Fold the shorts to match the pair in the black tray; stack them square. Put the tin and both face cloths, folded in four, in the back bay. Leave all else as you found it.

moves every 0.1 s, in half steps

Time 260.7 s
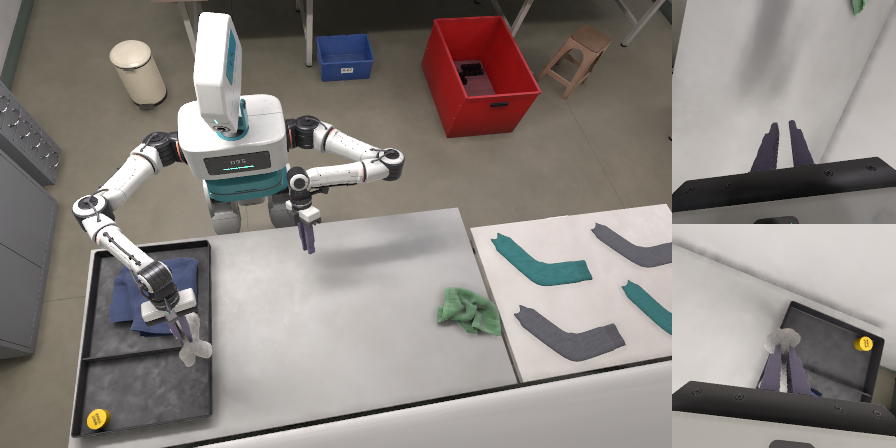C563 R408800303510592462407495463010e347752379 L495813382515585449560451436019e557761436

R438502475500508503500e480496509
R438500475497508503500
R438502475497508503500
R438502475499508504500
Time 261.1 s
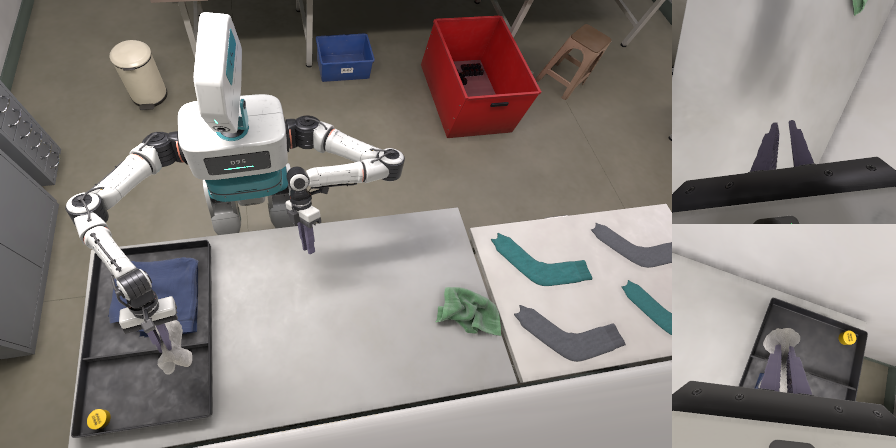C563 R394801298506592461405493468010e343753381 L495813382515585449560451436019e557761436

R435504475498508506500
R435502475498506506500
R432502475498506506500
R432504475498508506500e488500505
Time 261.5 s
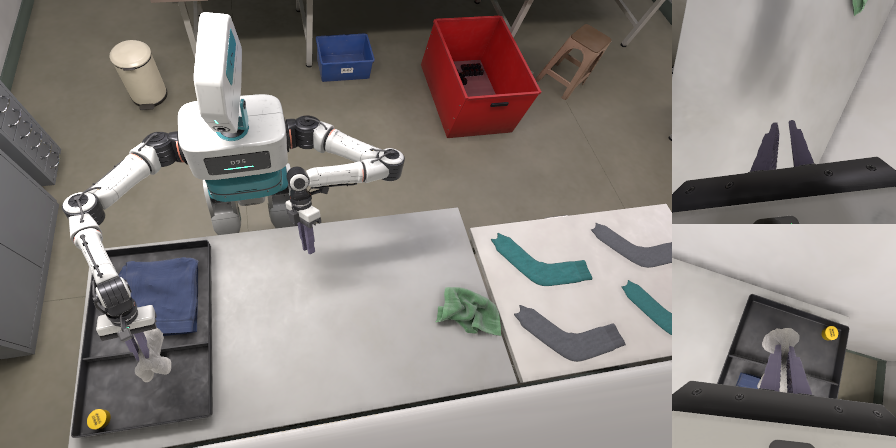C563 R379802292501592460404489472010e339754382 L495813382515585449560451436019e557761436

R432506475498508506500e491498505
R432506475498506506500
R434506477498506506500
R434508477498506506500
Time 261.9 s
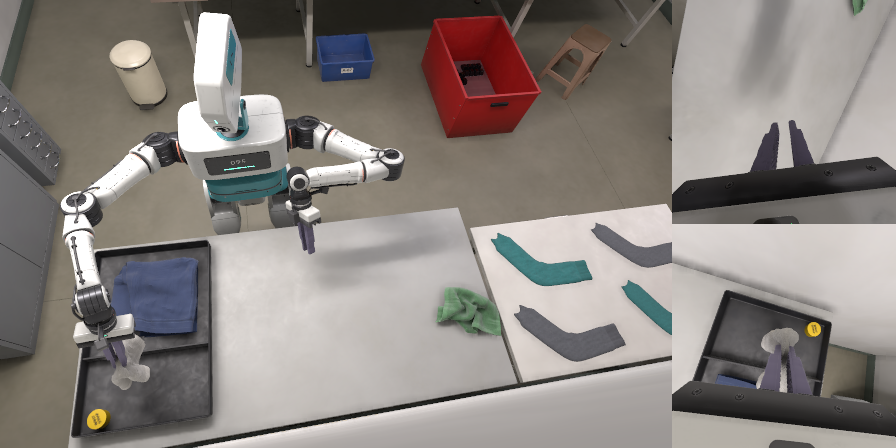C563 R364803287496591459404485476010e337755382 L495813382515585449560451436019e557761436

R435510478498508509500
R438512478498508509500
R443512479498506506500
R444512480498506506500
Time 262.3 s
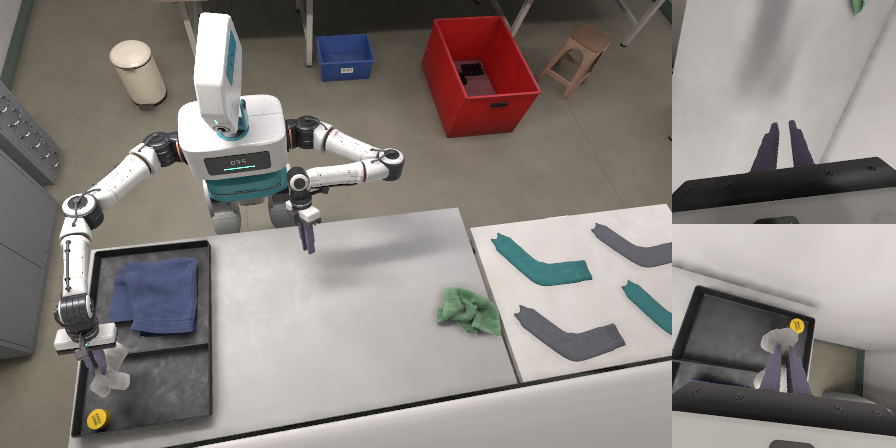C563 R351806282490590458404481481009e337757382 L495813382515585449560451436019e557761436

R446516481498506509500
R451522481497506513500e508502496
R457528483496506515500
R465532486497504513500
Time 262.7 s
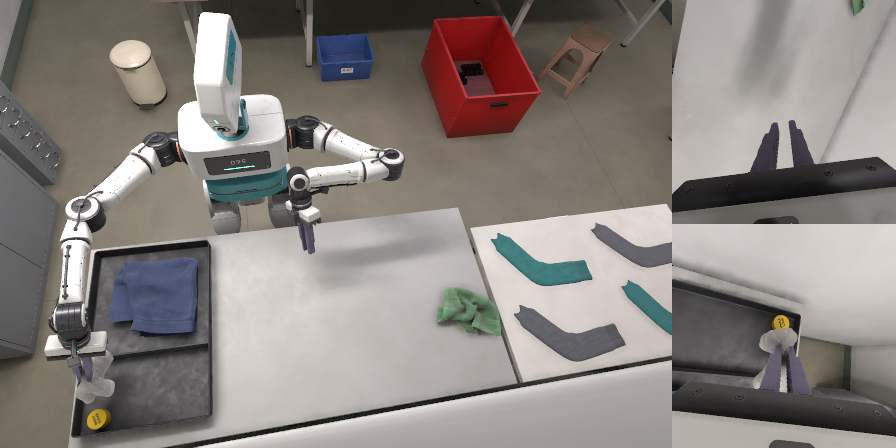C563 R341811279481589457405473484009e339758381 L495813382515585449560451436019e557761436

R469534490498504512500
R474532491497504510500
R482524493498502509500
R488518495499502507500
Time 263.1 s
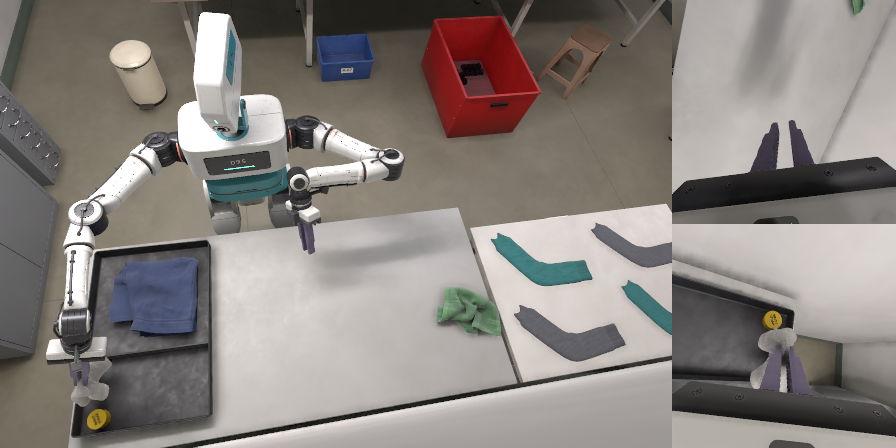C563 R336818277475587457407466486009e339762380 L495813382515585449560451436019e557761436

R494508498
hold
hold
hold
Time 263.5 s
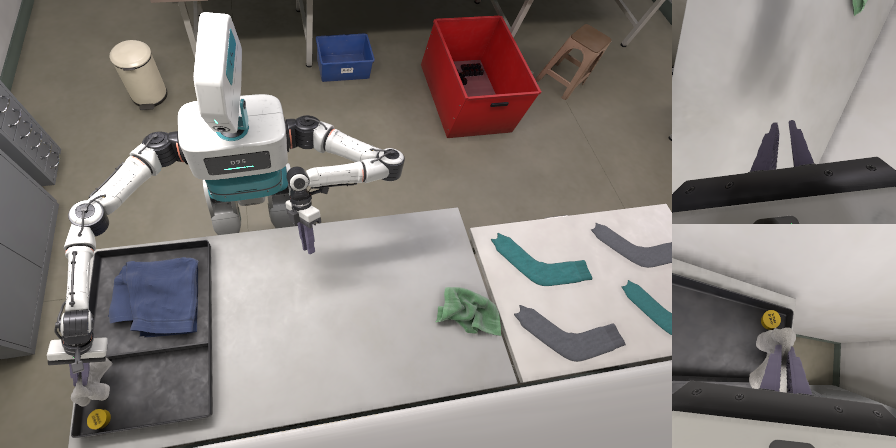C563 R335818277474586457407466487009e339762380 L495813382515585449560451436019e557761436

hold
hold
hold
hold
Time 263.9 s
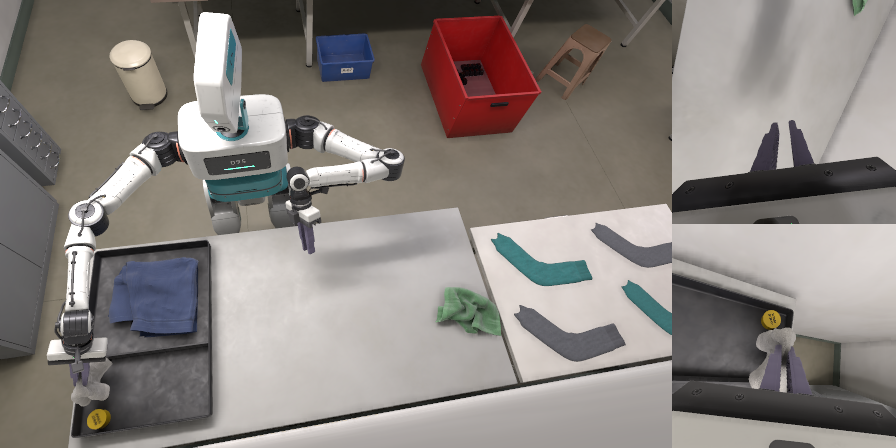C563 R335818277474586457407466487009e339762380 L495813382515585449560451436019e557761436

hold
hold
hold
R501504498
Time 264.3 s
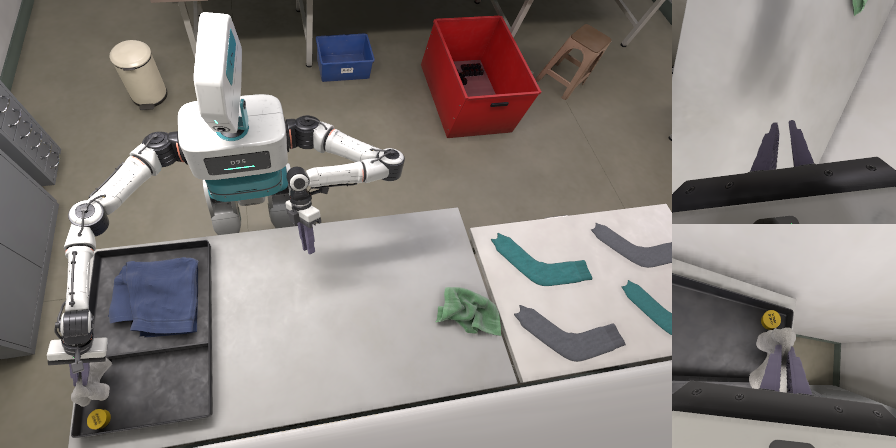C563 R335818277474586457407466487009e339762380 L495813382515585449560451436019e557761436

R503510500499500504500
R506514499499500507500
R507518501498500509500
R512522502497500510500
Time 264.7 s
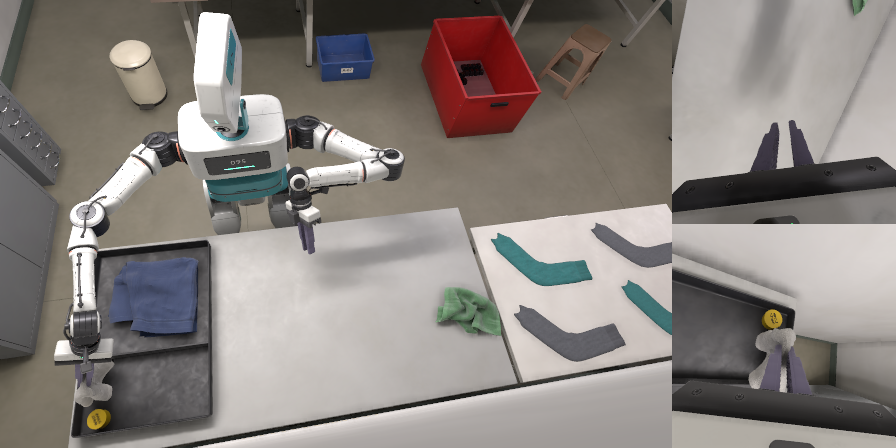C563 R337822277470585456409461487009e339763380 L495813382515585449560451436019e557761436

R513526503498500512500
R514528501498500512500
R517526501498500512500
R519524502500500513500
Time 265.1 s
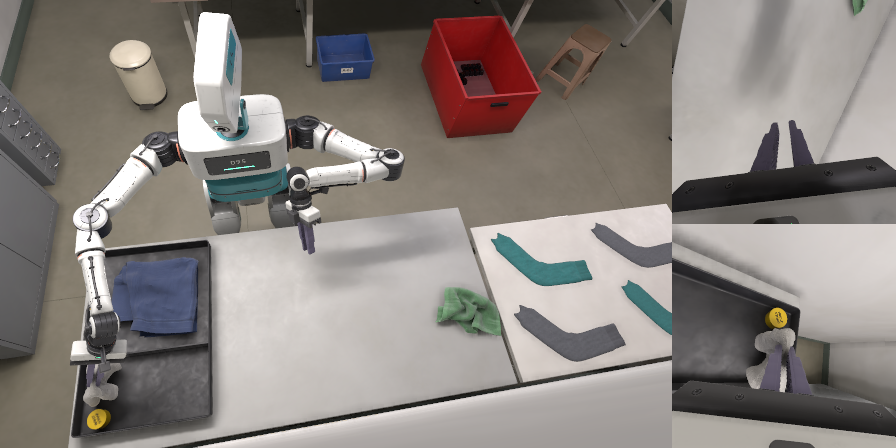C563 R340828277464582455412454487009e341765379 L495813382515585449560451436019e557761436

R519524502499502514500
R522524502497502513500
R520522504498502512500
R520522504498502512500
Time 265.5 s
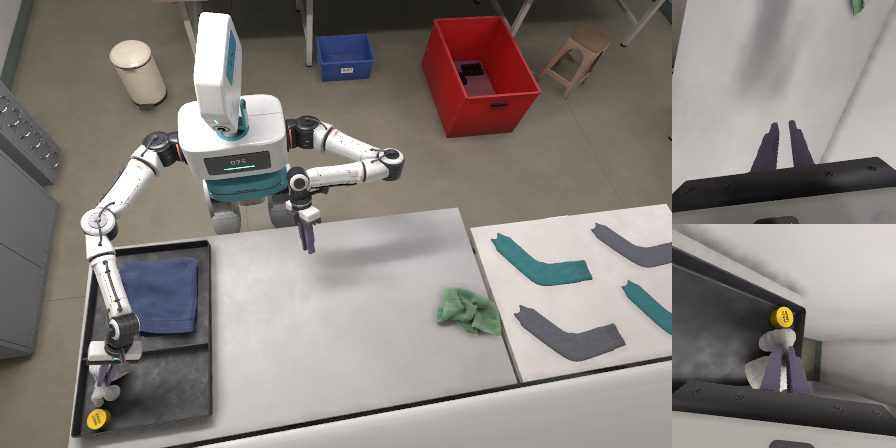C563 R345833278456577455417446489009e345768377 L495813382515585449560451436019e557761436

R523524503498502512500
R523524503500502510500
R523522503501502508500
R523522503501502508500e532508493
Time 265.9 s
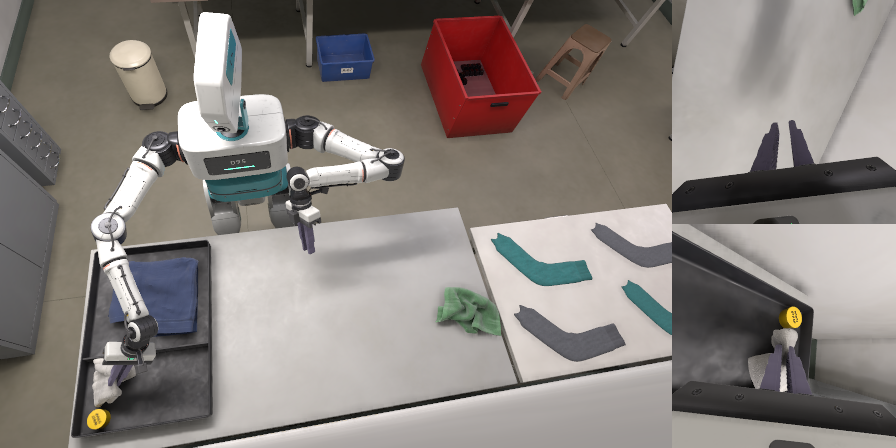C563 R350838279450574455420441490009e351771375 L495813382515585449560451436019e557761436

R522522505501502508500e532508493
R525522505501502508500e535512492
R525522505500502510500
R526520503499502507500
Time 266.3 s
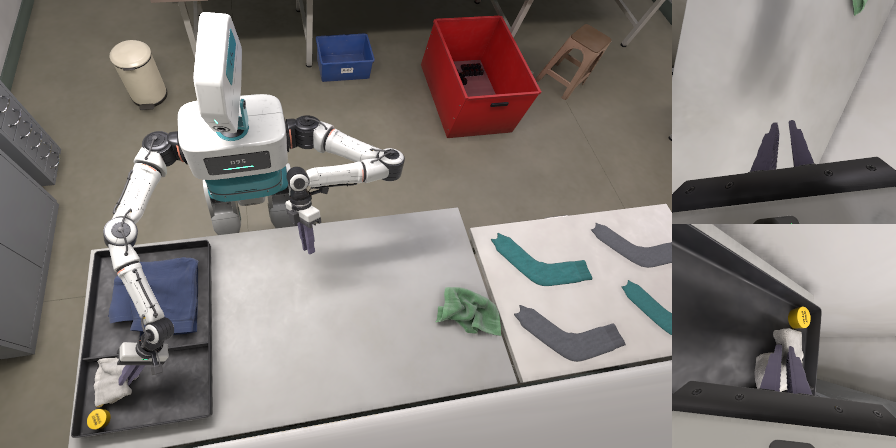C563 R355843280445571456424436491009e358773373 L495813382515585449560451436019e557761436

R526518503499502504500
R526518503499502504500
R527518504498502506500
R527520504
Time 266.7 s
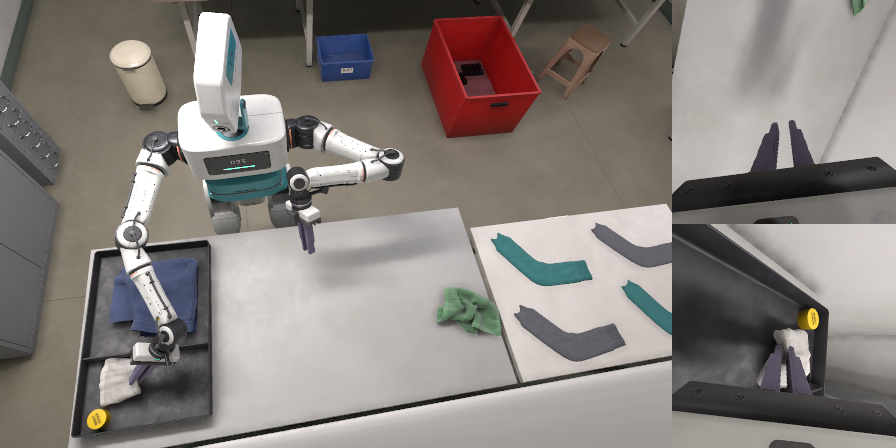C563 R361847281443569456425434493009e364777373 L495813382515585449560451436019e557761436

R526518503499500504500
R523514503501500506500
R520512504500502503500
R516508503
